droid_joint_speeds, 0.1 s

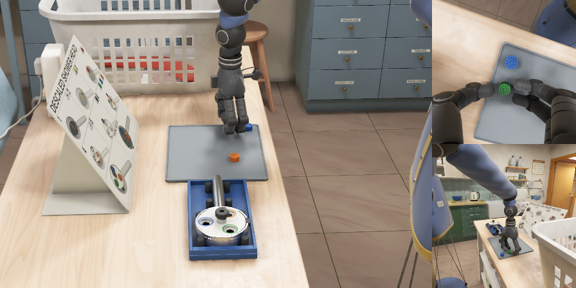R joints 121 50 -130 122 -67 8 36, 639 -322 18, 1 0 -100, -51 86 -1, 31, tips 0 -28 158, 15 26 160, -15 26 160. Torso joints 612. Base. Camera 291 1280 881, 20 -85 -49, -97 -23 0

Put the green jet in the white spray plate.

[0.00, 0.00, 0.00, 0.00, 0.00, 0.00, 0.00, 0.84, 0.000, 0.019, 0.000, 0.000, -0.025, 0.000, 0.000, -0.025, 0.000, 0.000, 0.000, 0.000, 0.00]
